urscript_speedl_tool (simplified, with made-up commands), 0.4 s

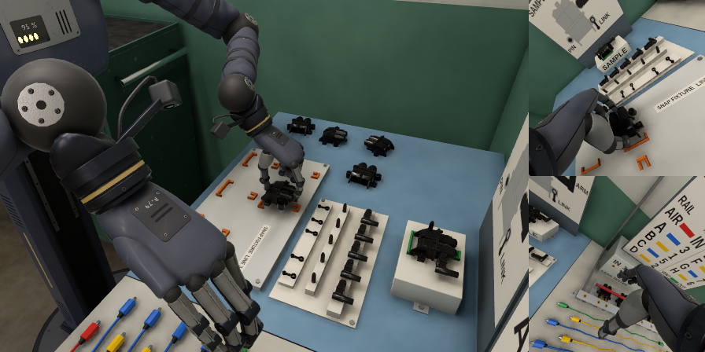R -69 329 245, 0 100 0, 87 0 -50, 96, tips 15 -12 123, 21 106 124, 4 106 125, -13 107 122, -28 104 102. L 29 509 657, 0 100 1, -91 0 42, 33, tips 15 -13 124, 16 -78 125, 6 -45 63, -10 -42 56, -22 -41 51. Base. Camera 552, -1 59 81, 100 2 0

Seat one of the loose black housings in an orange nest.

right: speedl(in_tool([0.000, 0.000, 0.000, 0.00, 0.00, 0.00]), a=5)
right: rq_move(0)
right: set_thumb([0.000, 0.000, 0.000])
right: set_index([0.000, 0.000, 0.000])
right: set_middle([0.000, 0.000, 0.000])
right: set_ring([0.000, 0.000, 0.000])
right: set_little([0.000, 0.000, 0.000])
left: speedl(in_tool([0.004, 0.002, 0.017, 0.03, 0.01, 0.00]), a=5)
left: rq_move(206)
left: set_thumb([0.000, 0.000, 0.000])
left: set_index([0.000, 0.000, 0.000])
left: set_middle([0.000, 0.000, 0.000])
left: set_ring([0.000, 0.000, 0.000])
left: set_little([0.000, 0.000, 0.000])
set_base([0.000, 0.000, 0.000])
